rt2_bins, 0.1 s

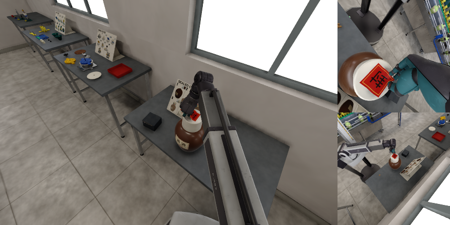R 583 324 361, 43 17 -89, -90 20 -39, 12, tips 14 34 122, 24 62 123, 5 61 122, -8 29 71, -17 31 62. Base. Head 24 47. Camera 26 204 958, 62 28 -73, 41 -91 0

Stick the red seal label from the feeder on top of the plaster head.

0 126 129 129 117 129 128 216 128 128 128 128 128 128 129 129 128 128 128 129 128 128 128 128 128 128 128 128
